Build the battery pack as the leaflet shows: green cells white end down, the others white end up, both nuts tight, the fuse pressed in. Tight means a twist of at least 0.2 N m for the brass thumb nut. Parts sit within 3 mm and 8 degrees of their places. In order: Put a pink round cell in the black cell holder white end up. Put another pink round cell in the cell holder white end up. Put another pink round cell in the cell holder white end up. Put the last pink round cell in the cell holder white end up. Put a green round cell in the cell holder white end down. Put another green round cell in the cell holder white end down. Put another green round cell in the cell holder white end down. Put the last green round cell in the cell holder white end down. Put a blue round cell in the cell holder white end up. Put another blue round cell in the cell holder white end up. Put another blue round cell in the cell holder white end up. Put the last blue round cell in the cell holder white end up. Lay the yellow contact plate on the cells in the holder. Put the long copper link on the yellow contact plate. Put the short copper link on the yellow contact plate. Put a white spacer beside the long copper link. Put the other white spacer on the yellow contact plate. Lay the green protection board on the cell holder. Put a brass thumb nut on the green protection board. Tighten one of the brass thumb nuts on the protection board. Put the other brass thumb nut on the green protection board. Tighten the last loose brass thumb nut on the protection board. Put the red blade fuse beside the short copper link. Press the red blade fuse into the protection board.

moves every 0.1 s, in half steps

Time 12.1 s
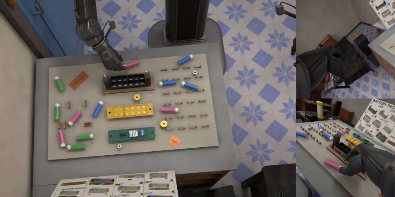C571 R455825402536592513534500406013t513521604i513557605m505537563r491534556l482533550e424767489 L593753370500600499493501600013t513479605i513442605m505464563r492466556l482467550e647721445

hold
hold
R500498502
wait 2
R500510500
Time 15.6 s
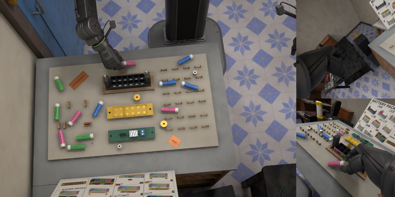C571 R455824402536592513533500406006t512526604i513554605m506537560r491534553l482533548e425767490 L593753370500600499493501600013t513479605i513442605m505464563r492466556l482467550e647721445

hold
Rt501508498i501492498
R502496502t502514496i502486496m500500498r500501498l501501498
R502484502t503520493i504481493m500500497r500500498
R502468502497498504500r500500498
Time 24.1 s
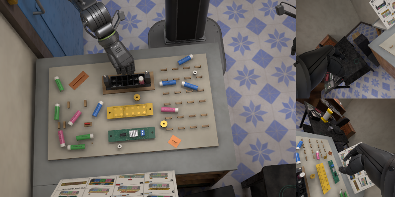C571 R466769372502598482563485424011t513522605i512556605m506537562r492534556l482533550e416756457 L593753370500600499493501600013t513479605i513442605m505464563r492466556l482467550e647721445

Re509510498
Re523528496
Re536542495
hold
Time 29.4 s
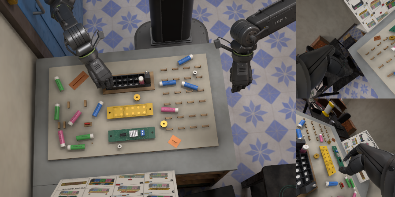C571 R446795370502598482563485424011t513522605i512556605m506537562r492534556l482533550e400787455 L550793364495600500497500600013t513479605i513442605m505464563r492466556l482467550e618745431

L378578479500508512500
L377578480500508512500
L377578480499508514500
L376578480499508514500
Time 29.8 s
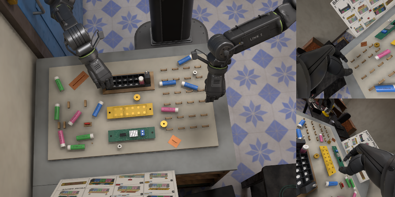C571 R446795370502598482563485424011t513522605i512556605m506537562r492534556l482533550e400787455 L530806360488599501501499600013t513479605i513442605m505464563r492466556l482467550e604753421

L378578479500508512500
L384576480498506512500
L397572482498506510500
L415564488498504508500
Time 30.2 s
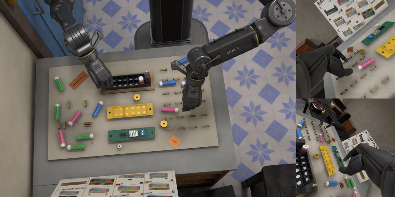C571 R446796370502598482563485424011t513522605i512556605m506537562r492534556l482533550e400787455 L513817357483599501505499600013t513479605i513442605m505464563r492466556l482467550e589763415

L442554493
L464542497
L484528499
hold
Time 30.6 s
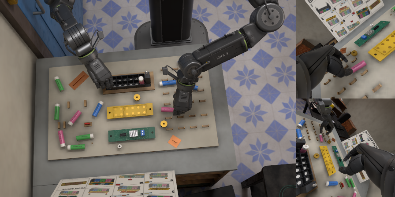C571 R446796370502598482563485424011t513522605i512556605m506537562r492534556l482533550e400787455 L504825356481598502506500600013t513479605i513442605m505464563r492466556l482467550e581768414

hold
hold
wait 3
L504498503
L505496505
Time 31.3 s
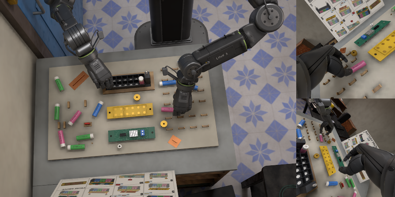C571 R446796370502598482563485424011t513522605i512556605m506537562r492534556l482533550e400787455 L504826355481598501506500600013t513479605i513442605m505464563r492466556l482467550e580769414

hold
hold
hold
hold
L504510501
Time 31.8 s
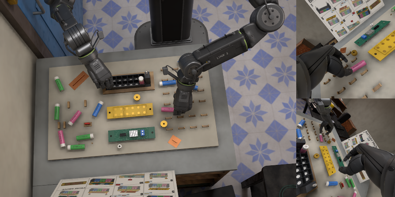C571 R446796370502598482563485424011t513522605i512556605m506537562r492534556l482533550e400787455 L504825356481598501506500600013t513479605i513442605m505464563r492466556l482467550e581769414

L506522501
L506534501
L504540503500500502500
L504536503e491514504
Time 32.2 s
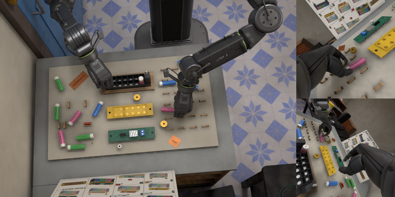C571 R446796370502598482563485424011t513522605i512556605m506537562r492534556l482533550e400787455 L505830356481598501506500600013t513479605i513442605m505464563r492466556l482467550e580771415

L504528503e493508503
L502516502
hold
hold
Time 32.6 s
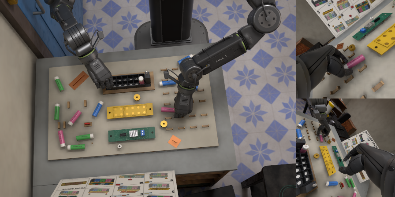C571 R446796370502598482563485424011t513522605i512556605m506537562r492534556l482533550e400787455 L505834356480598501506500600013t513479605i513442605m505464563r492466556l482467550e579772416

hold
hold
Lt500494500i500505500
hold
Lt500494500i500505500
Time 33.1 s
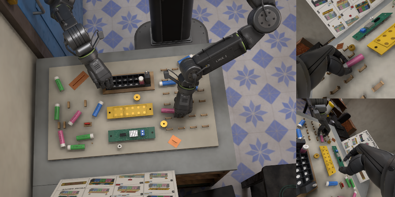C571 R446796370502598482563485424011t513522605i512556605m506537562r492534556l482533550e400787455 L505834356480598501506500600007t513475605i513446606m505464563r492466556l482467550e579772416

Lt500494500i500506500
Lt500497499i500504499m500500499r500500499l500500499
Lm500500498r500500498
L502496502l500500498
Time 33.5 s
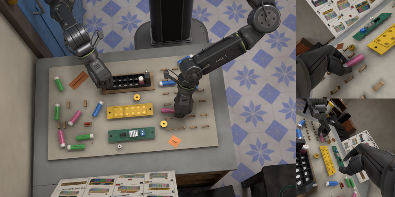C571 R446796370502598482563485424011t513522605i512556605m506537562r492534556l482533550e400787455 L505834356480598501506500600007t513475605i513447606m505463562r492466555l482467550e579772416

L502490502i500502499m500500498r500499498
L502482502m500500498
L502472502
L502466502
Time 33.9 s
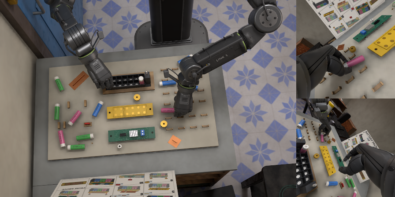C571 R446796370502598482563485424011t513522605i512556605m506537562r492534556l482533550e400787455 L505831356480598501506500600007t513474605i513447605m505463560r492466553l482467548e580771415

L504464503
L502466502
L504472501
L502480502
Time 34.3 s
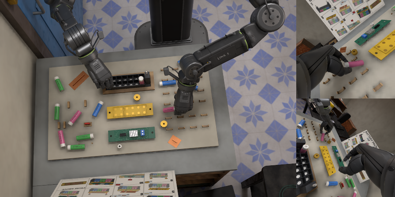C571 R446796370502598482563485424011t513522605i512556605m506537562r492534556l482533550e400787455 L505826356480598501506500600007t513474605i513447605m505463560r492466553l482467548e581769415

hold
hold
hold
hold
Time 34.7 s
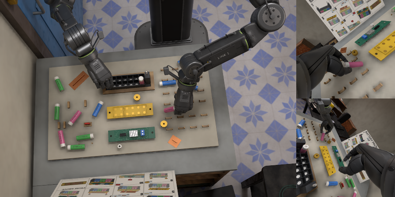C571 R446796370502598482563485424011t513522605i512556605m506537562r492534556l482533550e400787455 L505825356480598501506500600007t513474605i513447605m505463560r492466553l482467548e581769415

Lt500492498i501507498
L502496502t501486496i502513496m500500498r500500498l500500498
L502484502t502480493i503519493m500500497
L502468502500502498500r500500498l501499498
